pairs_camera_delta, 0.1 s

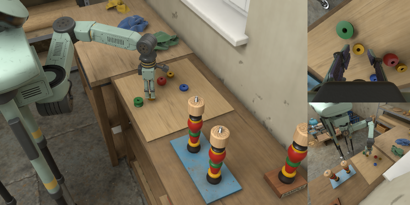R -14 -54 1369, 6 73 68, 8 -68 73, 50. Base. Camera 953, -6 -73 -68

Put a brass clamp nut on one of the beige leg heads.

position x=+1 y=+18 z=+16 rotation rx=+0.0 ry=+0.1 rz=+0.0 | base forward=+0 left=+0 turn_left=+0.0
